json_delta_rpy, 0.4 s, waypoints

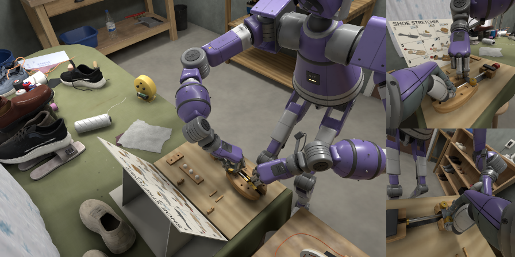R 487 -53 800, -1 2 -100, -57 82 2, 12, tips 15 33 124, 24 59 125, 6 60 125, -10 40 60. L 458 35 801, -11 -48 -87, -88 45 -14, 0, tips 15 -42 124, 22 -51 126, 4 -50 125, -11 -45 118. Base. Camera 1008 325 1595, -50 -53 -68, -67 74 -8

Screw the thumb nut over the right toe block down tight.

{"right": {"position": {"x": 0.3, "y": 0.9, "z": 0.3}, "rotation": {"roll": 0.6, "pitch": 0.1, "yaw": -45.0}, "grip": 0.01, "thumb": {"thumb_x": 2.1, "thumb_y": 17.4, "thumb_z": -5.8}, "index": {"index_x": -2.1, "index_y": -9.3, "index_z": -3.1}, "middle": {"middle_x": -0.1, "middle_y": -7.2, "middle_z": -3.0}, "ring": {"ring_x": 0.0, "ring_y": 1.0, "ring_z": -3.5}}, "left": {"position": {"x": -2.0, "y": 0.2, "z": -7.3}, "rotation": {"roll": -0.1, "pitch": 0.7, "yaw": 0.0}, "thumb": {"thumb_x": 0.9, "thumb_y": -3.8, "thumb_z": -1.0}, "index": {"index_x": -0.8, "index_y": 2.7, "index_z": -1.2}, "middle": {"middle_x": 0.0, "middle_y": -0.3, "middle_z": -0.4}, "ring": {"ring_x": -1.0, "ring_y": -6.6, "ring_z": 3.7}}, "base": {"forward": -0.3, "left": 0.4, "turn_left": 0.0}}
